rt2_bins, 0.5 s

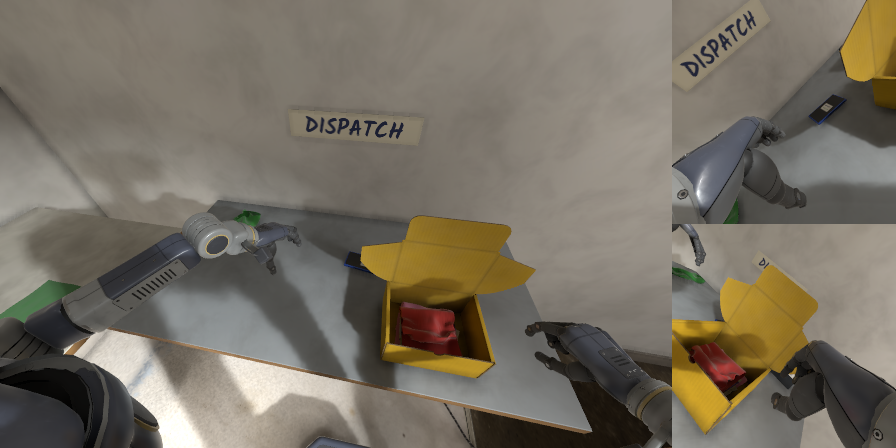R 368 -333 202, 44 17 -88, 82 33 47, 14, tips 14 27 124, 15 68 125, 6 43 74, -10 40 66, -21 39 60. L 513 225 183, 12 -13 -98, -91 37 -16, 89, tips 15 5 124, 21 -97 126, 4 -101 125, -12 -99 122, -28 -99 105. Base. Head 10 42. Camera 114 15 687, 73 13 -67, 17 -98 0

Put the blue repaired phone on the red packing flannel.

0 128 128 128 128 128 128 219 128 128 128 128 128 128 128 128 128 128 128 128 128 128 128 169 120 109 131 137 136 37 128 127 128 128 129 128 128 131 128 128 130 128 128 128 129 128 128 128 128 128
